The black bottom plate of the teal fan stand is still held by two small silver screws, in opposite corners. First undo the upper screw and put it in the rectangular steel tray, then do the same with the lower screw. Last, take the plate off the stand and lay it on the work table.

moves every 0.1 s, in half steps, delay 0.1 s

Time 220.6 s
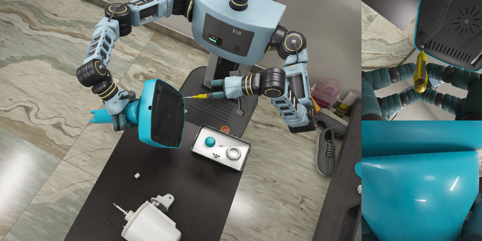C562 R478747378558571461458485410016t519483610i519515608m481509606r481491606e458727473 L531729402416551519448438442006t519510607i519488607m481495608r481505608e623763396

L498494501530482494500i496519482
L501498502i496519482
Li496519482
Li496519482
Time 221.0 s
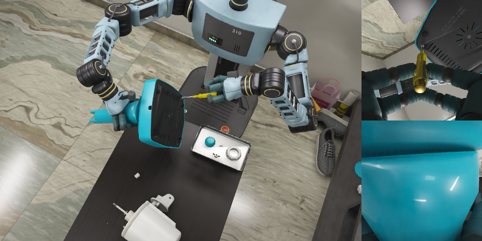C562 R478747378558571461458485410016t519483610i519515608m481509606r481491606e458727473 L531728401417552520453453425006t519510607i519488607m481495608r481505608e622761396

Li496519482
L505498502490506502500i496519482
L508498504477512506500i496519482
L513500506449530512500i496519482e501510504
L516506509419546518500i496519482e506516506
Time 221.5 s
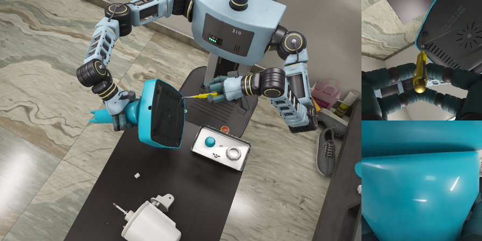C562 R478747378558571461458485410016t519483610i519515608m481509606r481491607e458727473 L531728401417552520452449428006t519510607i519488607m481495608r481505608e622761396

L517510511396562525500i496519482e507522508
L515516507382568527500i496519482e512524510
L514518503377572530500i496519482e510524511
L513520500374572528500i496519482
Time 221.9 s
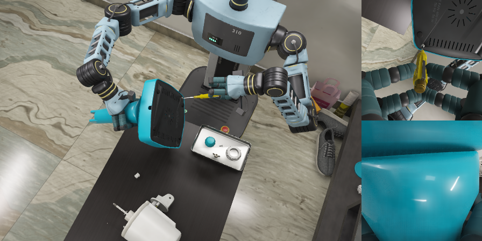C562 R478747378558571461458485411016t519483610i519515608m481509606r481491607e458727474 L533730402416551518446419477006t519510607i519488607m481495608r481505608e624764397

L511518496374572528500i496519482
L510518492374572528500i496519482
L509516488376572528500i496519482
L505514485375574530500i496519482
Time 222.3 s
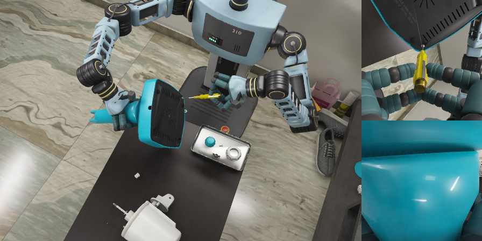C562 R478747378558571461458485411016t519483610i519515608m481509606r481491607e458727473 L535733401415549517465422552006t519510607i519488607m481495608r481505608e626768399

L502510482375574530500i496519482e495520508
L499506479375574530500i496519482e489516506
L498502477374572528500i496519482e486510503
L496498478374572528500i496519482e485504499
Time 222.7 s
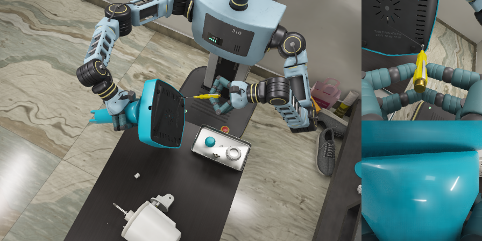C562 R478747378558571461458485411016t519483610i519515608m481509606r481491607e458727473 L535735399414547518506473596006t519510607i519488607m481495608r481504608e626771400

L493494481374572528500i496519482
L492490484377572530500i496519482
L491490488402556523500i496519482
L494494494440536515500i496519482
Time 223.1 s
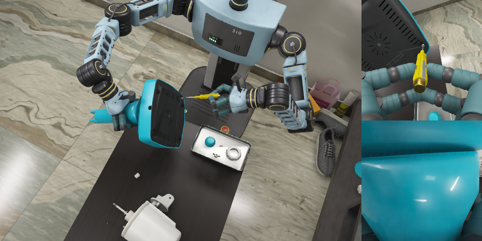C562 R478747378558571461458485411016t519483610i519515608m481509606r481491607e458727474 L534735395414547520541541581006t519510607i519488607m481495608r481505608e624771400

L496498499470516506500i496519482
Li496519482
Li496519482
Ri500483480m500487485r500512488 Li496519482
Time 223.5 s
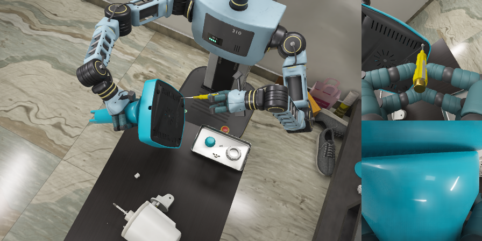C562 R478747378558571461458485411016t519483610i519515608m481509606r481491607e458727474 L533734394414547521549563560006t519510607i519488607m481495608r481505608e623770399

Li496519482
Li496519482
Li496519482
Li496519482
Li496519482
L499498503i496519482
L497500503i496519482
Li496519482
Li496519482
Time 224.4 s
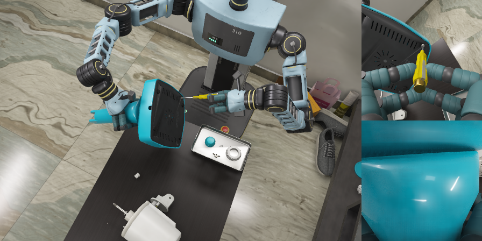C562 R478747378558571461458485411016t519483610i519515608m481509606r481491606e458727474 L533734394414547521549563560006t519510607i519488607m481495608r481505608e622770399

L499500503i496519482
Li496519482
Lt501487490i496519482
Li496519482
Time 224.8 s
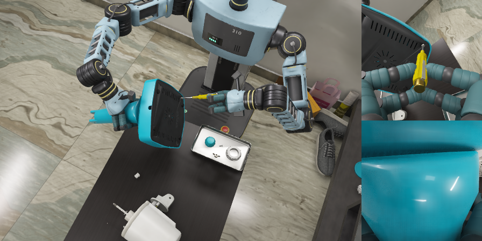C562 R478747378558571461458485410016t519483610i519515608m481509606r481491606e458727473 L533734394414547521549563560006t519510607i519488607m481495608r481505608e622770399

Li496519482
L505502507528484494500t500487489i496519482
L509506512567462486500i496519482
L511508519600442477500i496519482e513512508
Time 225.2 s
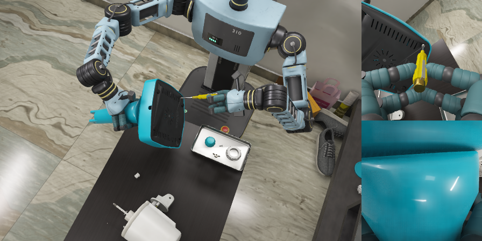C562 R478747378558571461458485410016t519483610i519515608m481509606r481491606e458727473 L533735394414547521547558566006t519510607i519488607m481495608r481505608e622770399

L513506523620430472500i496519482e513510506
L509504526627426469500i496519482
L508500527630424470500i496519482
L505494526630424470500i496519482
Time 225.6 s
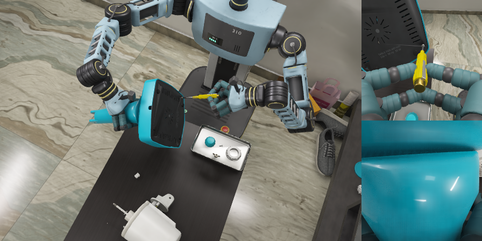C562 R478747378558571461458485410016t519483610i519515608m481509606r481491606e458727473 L534736398414547519520499598006t519510607i519488607m481495608r481505608e625771400

L503490526630424470500i496519482
L498486524631424470500i496519482e493486492
L495484523631424470500i496519482e488484491
L493480517631424470500i496519482e483480489
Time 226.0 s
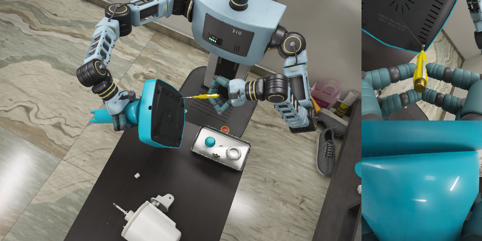C562 R478747378558571461458485410016t519483610i519515608m481509606r481491606e458727473 L535735401414549517477435572006t519510607i519488607m481495608r481505608e626770400

L492478513631424470500i496519482e481476488
L491476510631424470500i496519482
L489476504631424470500i496519482
L489476498631424470500i496519482
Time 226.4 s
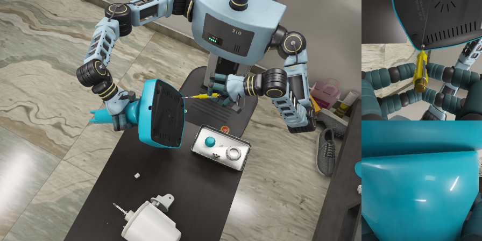C562 R478747378558571461458485410016t519483610i519515608m481509606r481491606e458727473 L533731403416551518448414499006t519510607i519488607m481495608r481505608e623766398

L489478493630424470500i496519482
L491484493602440476500i496519482
L494490496565462485500i496519482
Li496519482
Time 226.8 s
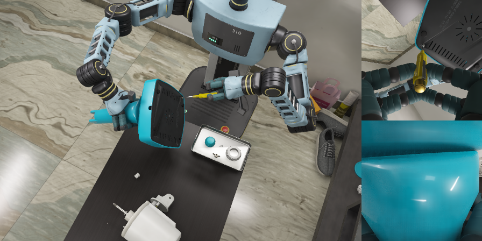C562 R478747378558571461458485410016t519483610i519515608m481509606r481491606e458727473 L531728402417551520451446432006t519510607i519488607m481495608r481505608e621762396

Li496519482
Li496519482
L501498504i496519482
Li496519482
Li496519482
L505498502490504502500i496519482
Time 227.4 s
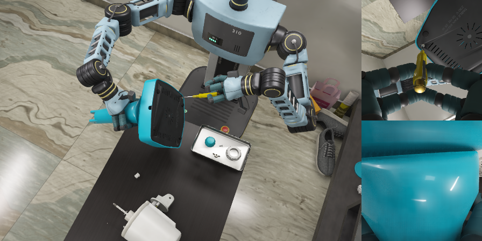C562 R478747378558571461458485410016t519483610i519515608m481509606r481491606e458727473 L531728402417551520453453425006t519510607i519488607m481495608r481505608e621762396

L510498503476512504500i497519482e496504501
L513502506449530512500i497519482
L516506509419548518500i497519482
L516512509396562525500i497519482
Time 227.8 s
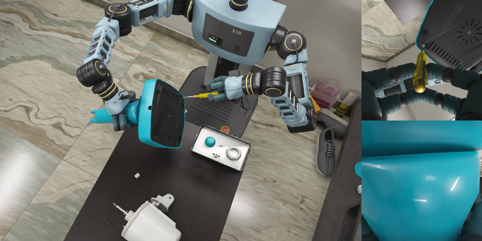C562 R478747378558571461458485411016t519483610i519515608m481509606r481491606e458727473 L532728402416552519450444434006t519510607i519488607m481495608r481504608e621762396

L515516507382568527500i497519482
L514518503377572530500i497519482
L513520500374572528500i497519482e513528512
L511518496374572528500i497519482e511530513
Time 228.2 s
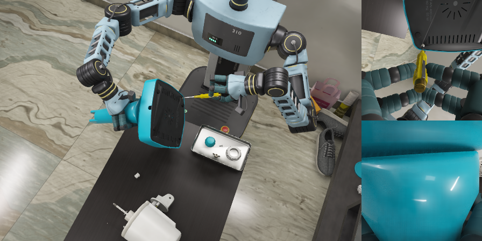C562 R478747378558571461458485411016t519483610i519515608m481509606r481491606e458727473 L534730402416551518448415496006t519510607i519488607m481495608r481504608e624765397

L509518490374572528500i497519482e507528512
L508516487375572530500i497519482
L505514483375574530500t500487490i497519482
L504510482374574528500i497519482
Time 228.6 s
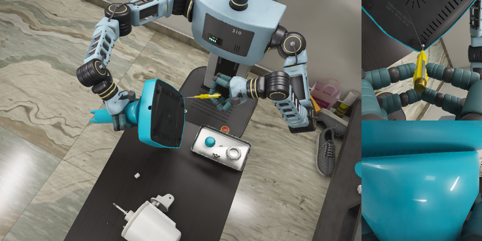C562 R478747378558571461458485411016t519483610i519515608m481509606r481491606e458727473 L536733401414549517474431568006t519510607i519488607m481495608r481504608e625769399

L501506478374572528500i497519482
L499502479374572528500i497519482
L494498479375572530500i497519482e483504500
L493494481375572530500i497519482e476502498
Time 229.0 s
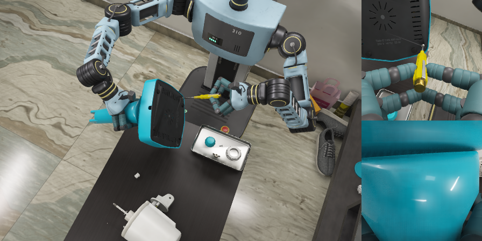C562 R478747378558571461458485411016t519483610i519515608m481509606r481491606e458727473 L536735397414547518516490598006t519510607i519488607m481495608r481504608e626771400

L491490482377572530500i497519482
L491492488402556523500i497519482
L494494494437536514500i497519482
L496498499470516506500i497519482
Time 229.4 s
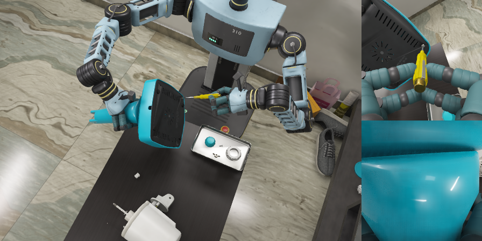C562 R478747378558571461458485411016t519483610i519515608m481509606r481491606e458727473 L534734394414546521546554571006t519510607i519488607m481495608r481505608e622771400

Li497519482
Li497519482
Li497519482
Li497519482
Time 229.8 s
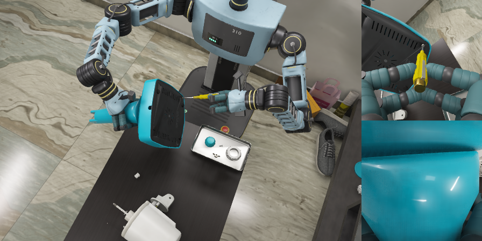C562 R478747378558571461458485411016t519483610i519515608m481509606r481491606e458727474 L533734394414546521549563560006t519510607i519488607m481495608r481505608e622771400

Li497519482
Li497519482
Li497519482
L501500504i497519482
L499502504i497519482
L497502503i497519482
L497502503i497519482
Li497519482
Li497519482
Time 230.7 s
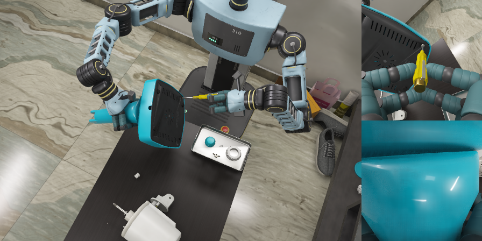C562 R478747378558571461458485411016t519483610i519515608m481509606r481491606e458727473 L533734394414546521549563560006t519510607i519488607m481495608r481505608e622771400

Li497519482
Li497519482
Li497519482
Li497519482
L503502508528484494500i497519482
L507506512567462484500i497519482
L511508517600442477500i497519482
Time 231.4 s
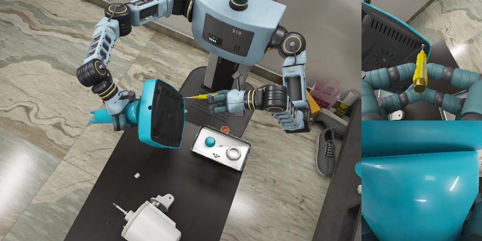C562 R478747378558571461458485410016t519483610i519515608m481509606r481491606e458727473 L533735395414546520546554571006t519510607i519488607m481495608r481505608e622771400

L512506521620430472500i497519482e515508505
L509504526628426471500i497519482e510504505
L508500527630424470500i497519482e507500502
L503496526631424470500i497519482e504494499
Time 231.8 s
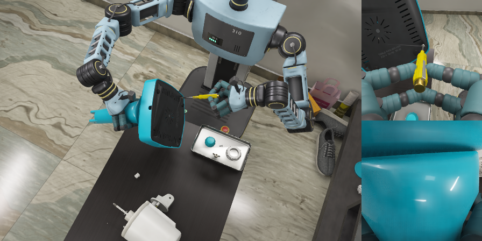C562 R478747378558571461458485410016t519483610i519515608m481509606r481491606e458727473 L535736397413547518520499598006t519510607i519488607m481495608r481505608e624772401

L501490527631424470500i497519482e498490494
L498486524631424470500i497519482
L497482522631424470500i497519482
L493480517631424470500i497519482
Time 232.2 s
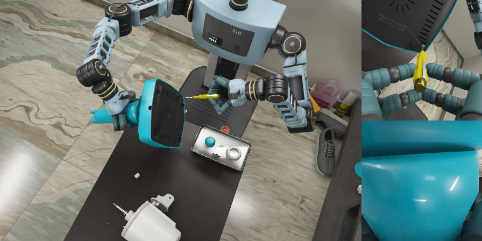C562 R478747378558571461458485410016t519483610i519515608m481509606r481491606e458727473 L535734401414549517477434572006t519510607i519488607m481495608r481505608e625771400

L492478513631424470500i497519482
L490476508631424470500i497519482e481478488
L489476504631424470500i497519482e479478488
L489478498631424470500i497519482e475478490
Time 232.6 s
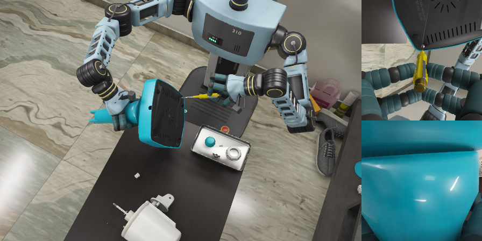C562 R478747378558572461458485410016t519483610i519515608m481509606r481491606e458727473 L533731403416551518448414498006t519510607i519488607m481495608r481505608e623767398

L489480493630424470500i497519482
L491484493602440476500i497519482
L494490496563462486500i497519482
Li497519482
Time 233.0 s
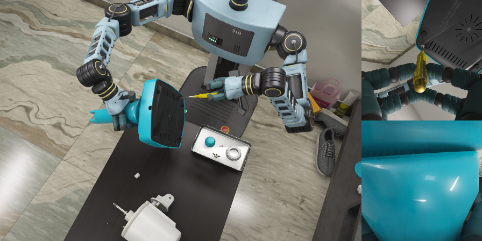C562 R478747378558572461458485410016t519483610i519515608m481509606r481491606e458727473 L531728402416551519451446431006t519510607i519488607m481495608r481505608e620763396

Li497519482
L501498502504498499500i497519482
Li497519482
Li497519482
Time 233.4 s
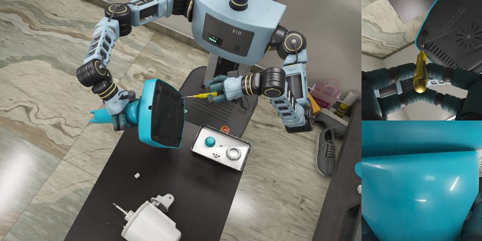C562 R478747378558571461458485410016t519483610i519515608m481509606r481491606e458727473 L531728401417551520453453425006t519510607i519488607m481495608r481505608e620763396

Li497519482
L506498504491506503500i497519482
L510498505477514506500i497519482
L513502506449530512500i497519482
L516506509419546518500i497519482
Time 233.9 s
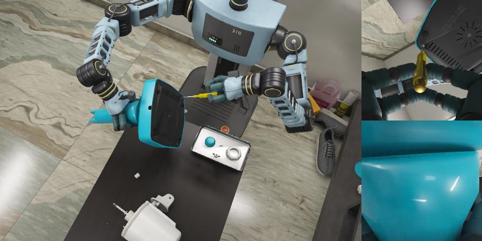C562 R478747378558571461458485410016t519483610i519515608m481509606r481491606e458727473 L531728402416551520452449428006t519510607i519488607m481495608r481505608e620763396

L516510509396560523500i497519482
L515514507382568527500i497519482e510522509
L514516503377572530500i497519482
L513520500377572530500i497519482
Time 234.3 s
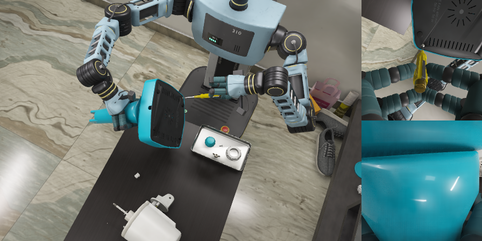C562 R478747378558571461458485411016t519483610i519515608m481509606r481491606e458727473 L534729402416551518446419476006t519510607i519488607m481495608r481505608e622765397

L511518496374572528500i497519482
L509518490374572528500i497519482
L506516487374574528500i497519482e506522511
L505514485374574528500i497519482e500522511
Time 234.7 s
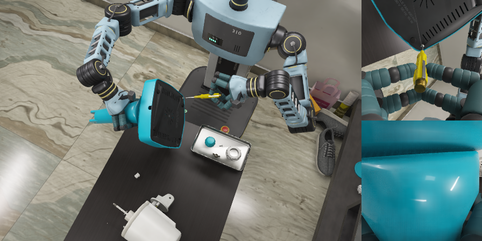C562 R478747378558571461458485411016t519483610i519515608m481509606r481491606e458728473 L535733402415549517465422552006t519510607i519488607m481495608r481504608e625769399

L502510482375574530500i497519482
L501506480375572530500i497519482
L497502480375572530500i497519482
L497498480375572530500i497519482
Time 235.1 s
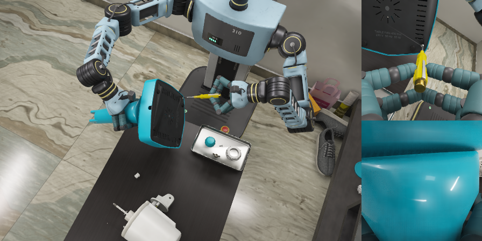C562 R478747378558571461458485411016t519483610i519515608m481509606r481491606e458727473 L536735399414547518506473596006t519510607i519488607m481495608r481504608e625771400

L493494481374572528500i497519482
L491490482374572528500i497519482e479494495
L491492488402556523500i497519482e479496495
L494496494439536513500i497519482
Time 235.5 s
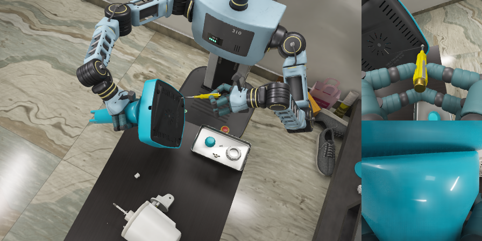C562 R478747378558571461458485411016t519483610i519515608m481509606r481491606e458727474 L535734395414546520541541581006t519510607i519488607m481495608r481505608e623771400

Li497519482
Li497519482
L501498504496502501500i497519482
Li497519482
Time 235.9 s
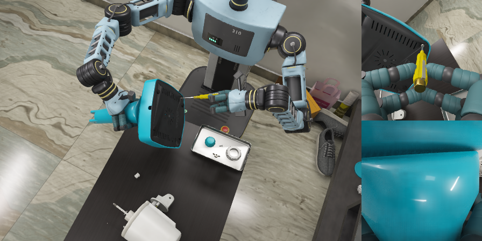C562 R478747378558571461458485411016t519483610i519515608m481509606r481491606e458728473 L534734394414547521549563560006t519510607i519488607m481495608r481505608e621771399

Li497519482
L501498502i497519482
Li497519482
Li497519482
Li497519482
L499500503i497519482
L495502504i497519482
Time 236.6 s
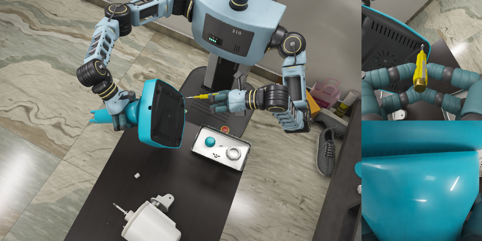C562 R478747378558571461458485411016t519483610i519515608m481509606r481491606e458728473 L534734394414547521549563560006t519510607i519488607m481495608r481505608e621771400

Li497519482
Li497519482
Li497519482
Li497519482
Li497519482
Li497519482
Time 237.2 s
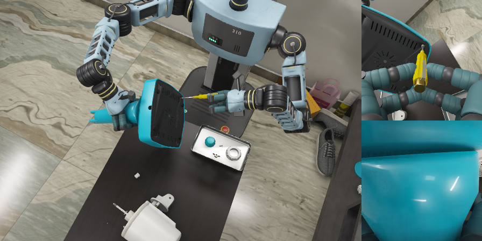C562 R478747378558571461458485410016t519483610i519515608m481509606r481491606e458728473 L533734394414547521549563560006t519510607i519488607m481495608r481505608e621771400

Li497519482
L503502508528484494500i497519482
L507506512567460484500i497519482
L509506518600440477500i497519482
L510506522620430472500i497519482e513508506
